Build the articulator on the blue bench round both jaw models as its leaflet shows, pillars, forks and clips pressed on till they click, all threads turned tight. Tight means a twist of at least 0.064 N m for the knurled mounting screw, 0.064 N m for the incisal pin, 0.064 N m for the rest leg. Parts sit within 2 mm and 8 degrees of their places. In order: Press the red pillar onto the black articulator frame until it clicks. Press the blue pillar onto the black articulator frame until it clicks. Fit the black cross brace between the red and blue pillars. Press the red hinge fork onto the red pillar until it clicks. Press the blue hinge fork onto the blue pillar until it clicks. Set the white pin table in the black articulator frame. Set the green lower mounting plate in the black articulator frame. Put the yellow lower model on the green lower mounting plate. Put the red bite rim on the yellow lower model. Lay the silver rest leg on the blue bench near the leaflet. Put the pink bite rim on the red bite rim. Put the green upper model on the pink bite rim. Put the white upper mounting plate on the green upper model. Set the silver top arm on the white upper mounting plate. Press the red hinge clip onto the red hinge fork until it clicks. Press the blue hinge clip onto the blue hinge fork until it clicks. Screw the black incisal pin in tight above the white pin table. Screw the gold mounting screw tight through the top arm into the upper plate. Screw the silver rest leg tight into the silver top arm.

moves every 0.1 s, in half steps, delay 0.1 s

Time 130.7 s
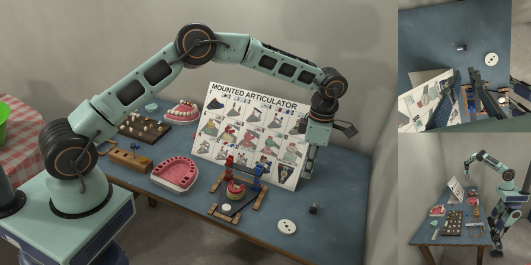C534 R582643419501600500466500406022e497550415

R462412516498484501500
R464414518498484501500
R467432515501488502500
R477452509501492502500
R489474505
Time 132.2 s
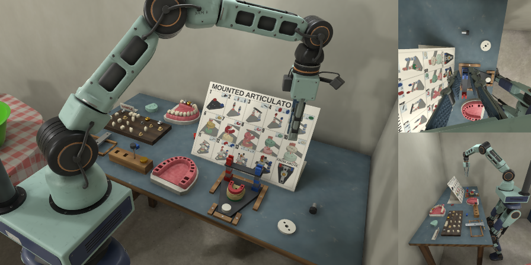C534 R569617428500600500482500402022e483536418

B523530500
B524532501
B524533501
B524532500
B522529500
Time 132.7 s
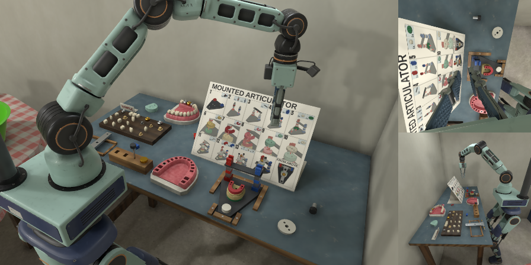C534 R560616448500600500482500402022e474536436

B518524500
B514518500
B509512500
hold
hold
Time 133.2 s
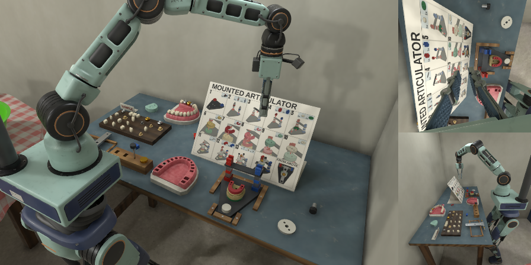C534 R554617460500600499482499402022e468536450

hold
hold
hold
hold
hold
R498490526500494500500
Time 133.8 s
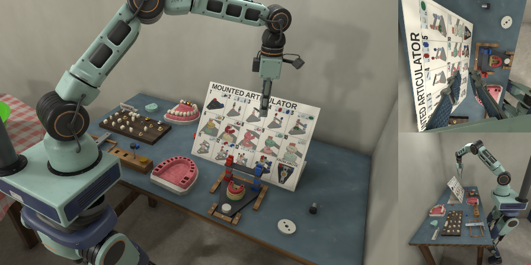C534 R554616460500600500482500402022e468536450

R493478553500486500500
R489468576497482499500
R488464588497478499500
R487466598499476498500
R487472601499476498500
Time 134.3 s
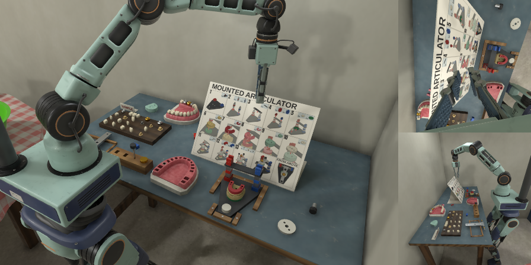C534 R552610475501600499496499400022e467537455

R486484604497474499500
R485496602499474498500
R482512602500474500500
R478526595500474500500
R475548587500474500500
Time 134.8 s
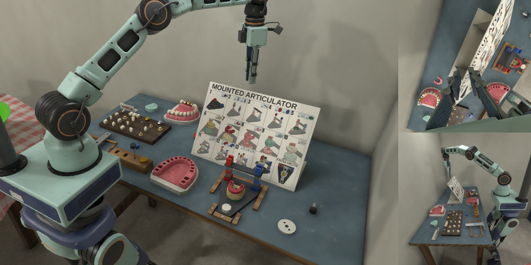C534 R548607503502600497520497402022e469548464

R469560579502476499500
R465572565502478499500
R462580555501478502500
R461584546501480502500
R461588539501482502500
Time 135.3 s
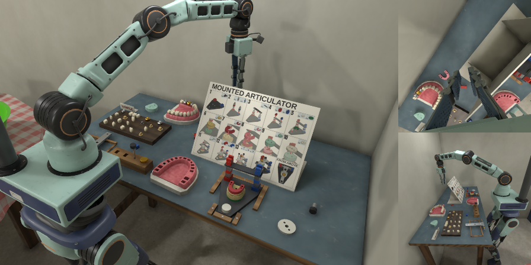C534 R540622522503600497540496408022e466555473

R459588535501482502500
R460590534503480501500e475512527
R459590533503480501500
R457592532501482502500
R459590533501482502500
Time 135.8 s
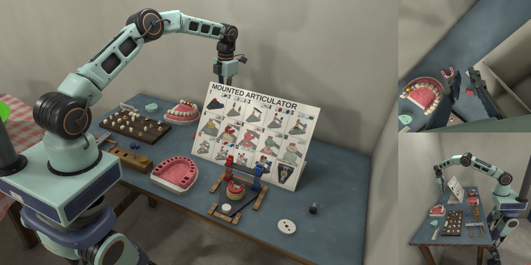C534 R527649533502600499558498418022e460558481

R461586531501482502500
R468572524503486501500
R475556517503488501500
R487528509
R495508503
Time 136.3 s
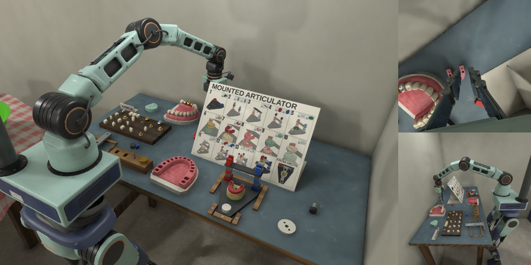C534 R518671541501600500569500428022e458566486

hold
hold
R502516503
R503532505
R503540505498500501500
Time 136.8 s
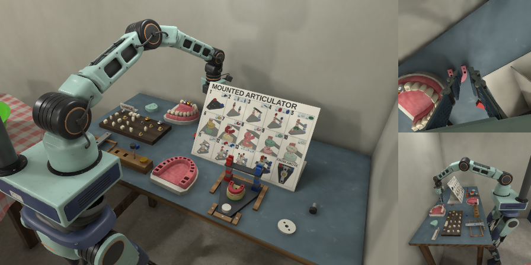C534 R517673541501600501569500428022e458567486

R501536502
R500522500
R500506500
hold
R500500500500500500488
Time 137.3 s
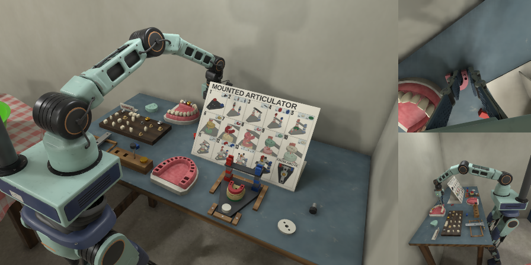C534 R517680542500600500569500428022e459573487

hold
hold
hold
hold
hold
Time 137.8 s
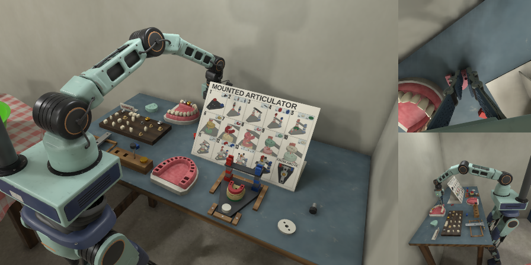C534 R517680542500600500569500428012e459573487

R500500500500500500497
R500500500500500500497
R500500500500500500497
R500500500500500500497
R500500500500500500497
R500500500500500500497
R500500500500500500497
R500500500500500500497
R500500500500500500497
R500500500500500500497
R500498500500500500497
R499480498500500500497
R493464493499500498505
R474460476494500495500
R455468458489498491500
R439472442487496487500
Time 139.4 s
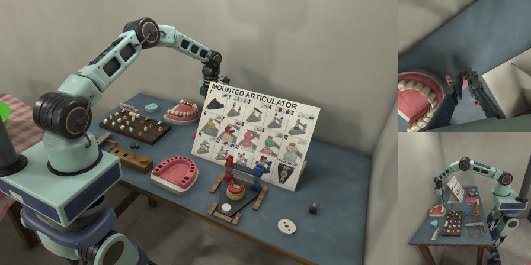C534 R514673538503600497570496428012e456565487

R432472428484496487500
R429472420485496489500e414428491
R432474418487496492500e422434481
R440476412491494494500
R450476408494494499500
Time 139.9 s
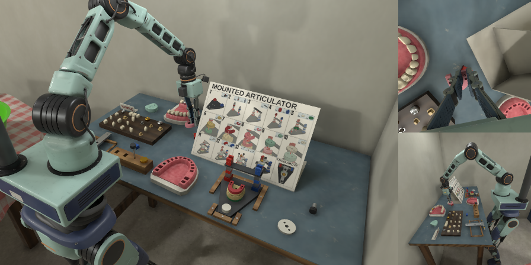C534 R497667520514598488571481432012e434544484

R460476402498496501500
R472480398499496503500
R489484396501494504500
R505486395502496506500
R520488394502496506500
